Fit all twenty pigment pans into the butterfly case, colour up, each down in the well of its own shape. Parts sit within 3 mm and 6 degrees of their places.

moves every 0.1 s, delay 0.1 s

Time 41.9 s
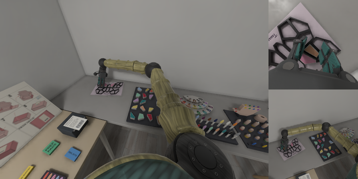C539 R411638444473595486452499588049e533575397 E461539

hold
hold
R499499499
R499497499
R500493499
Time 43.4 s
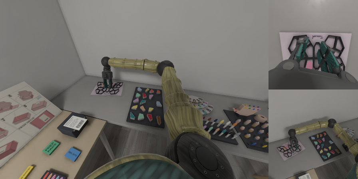C539 R438630420494598480403498523038e554571396 E461539

R548500458504461499500e541498492
R548499458504461499500e543499490
R548499459504460500500e545501488
R548500459503461501500e544504486
R547500459503461502500e547503483
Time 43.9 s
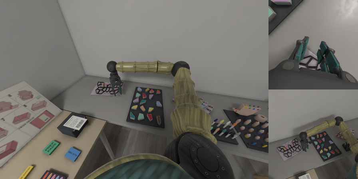C539 R464630398505599490412500452038e578571390 E461539

R546500459503461502500e546504481
R544501461502461502500e546505479
R541502464501460502500e544505478
R536503469501461503500e540507477
R530505473500461503500
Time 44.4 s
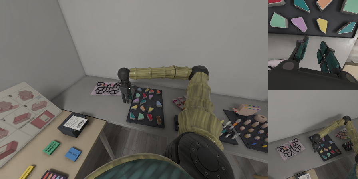C539 R487631378504600500467501406038e603574380 E461539

R524507478499463502500
R518506484499468501500
R512506489499476501500
R507505493500484501500
R503504496500491500500
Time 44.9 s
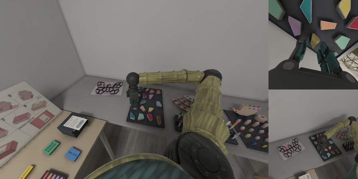C539 R497634369500600501523501403038e618575370 E461539

hold
hold
hold
R501502499500500500500
R501505499
R501509500499499500500
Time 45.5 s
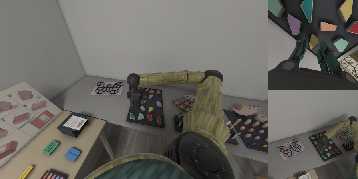C539 R498635369500600501528501404038e619576369 E461539

R501510500
R500509500500500500500
R499506499
hold
hold
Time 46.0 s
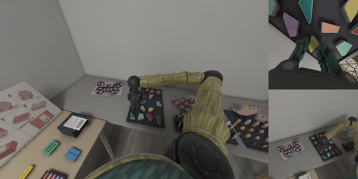C539 R498639369500600500529500404038e619577369 E461539

R500500500500500500483
hold
hold
hold
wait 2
R500495500500500500490
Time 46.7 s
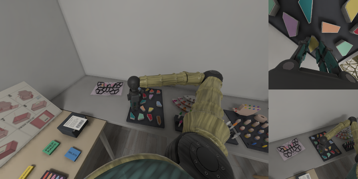C539 R498640369500600500529500404029e619577369 E461539

R500489500
R497481502500501500500
R493476505500502499500
R486481512500504499500
R479491519500507500500e479499515
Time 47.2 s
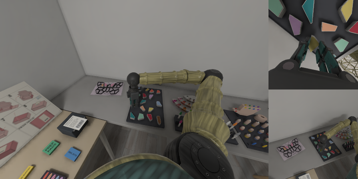C539 R497632370500600500528500404029e618575370 E461539

R471497528500509500500
R465500535500510500500
R459500540501511500500
R457499541501512500500
R457499541501512501500e458498520
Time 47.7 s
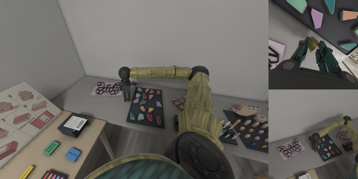C539 R481631386501600499511499401029e601573381 E461539

R457500541501511501500e458499518
R457500542501511500500e456498517
R457499542501511500500e456496515
R457500542502512501500e456498513
R457500542502512501500e452499512
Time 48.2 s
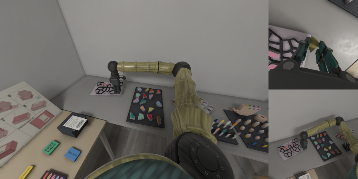C539 R458630408501600498490498401029e577571391 E461539

R457500542501511500500e451497510
R456500543501511500500e450498508
R456499543502512501500e450501506
R457499542502512501500e448501504
R459500540501512500500e447499501
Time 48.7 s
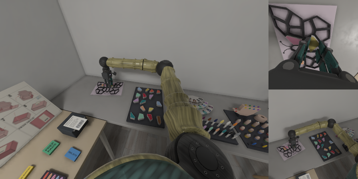C539 R435630432500600498469499405029e550571396 E461539

R460500539501511500500e445499499
R464500535502511500500e449500497
R469501531502512500500e454502495
R475502525502511501500e463504495
R480505520502510500500
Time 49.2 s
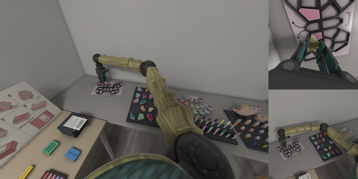C539 R415631451500600498449499414029e521571395 E461539

R486506515502509500500
R490507510501507500500
R494505506501504500500
R497504503501502500500
hold
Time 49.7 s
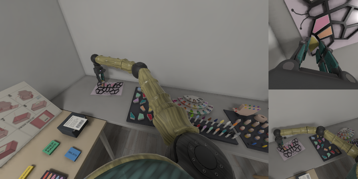C539 R408634459500600499437500422029e509573393 E461539

hold
hold
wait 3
R500502499499500500500
R500504499
R500507499
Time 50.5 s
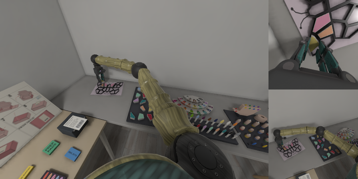C539 R407635459500600499437499422029e508573393 E461539

R500508500
R500507500
R499506499
R500504499500500500500
R500503499
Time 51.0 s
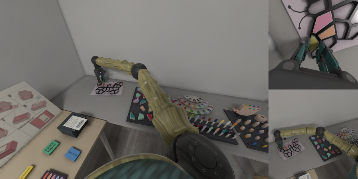C539 R407639459500600499437499423029e508575393 E461539

R500501500
hold
hold
R500501500500500500510
R500501500500500500509
hold
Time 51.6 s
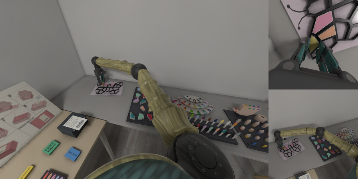C539 R407639459500600499437499423031e508575393 E461539

hold
R500497499
R500493499e502500500
R504487498500502500500e505497502
R510481497500505500500e514491503
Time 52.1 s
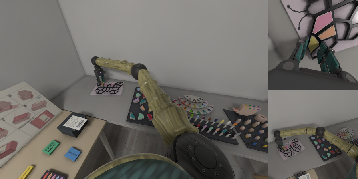C539 R408638459500600499437499423038e508575393 E461539

R520480495500509500510e527489505
R532487492500515500500e542492507
R544496489500519500500e555499508
R554500487500521500500
R560500485499523500500
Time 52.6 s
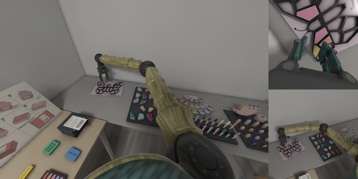C539 R421632455500600500422499438048e526572396 E461539

R562499484499524500500e567498499
R562499484499524500500e567501495
R563501484499523499500e563501492
R563500485499523499500e563501488
R562500484499523499500e561501485
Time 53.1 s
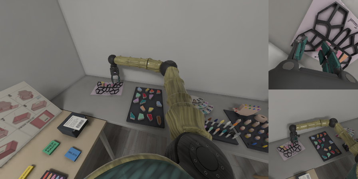C539 R454632447499600500403499476048e563571394 E461539

R563499484499524500500e561504482
R563500484499524499500
R563500484499524499500
R562500484499523499500
R563500484499523499500e554509471
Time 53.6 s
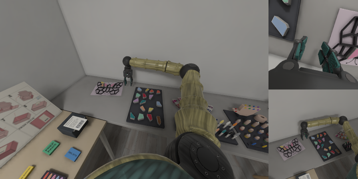C539 R487632439499600500402499520048e595572384 E461539

R563499485499523500500
R563500485499524500500
R563499484500524499500
R562499484500524499500
R561500484499523499500
